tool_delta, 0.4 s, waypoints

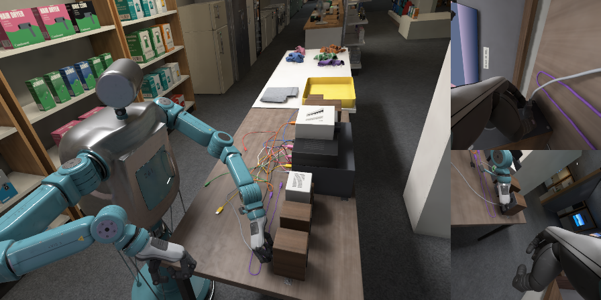R -196 599 381, 3 96 -28, 99 1 14, 17, tips 17 24 107, 17 69 108, 7 44 74. L 65 791 569, 54 81 -23, 38 1 93, 1, tips 19 -34 107, 19 -57 108, 7 -45 62. Base. Camera 830, -6 52 85, 99 12 0

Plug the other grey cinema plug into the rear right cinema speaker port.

R500500500t500499500i500500499m500500500 L502499498500500500506t500506500i500495500m500501501 B500500500
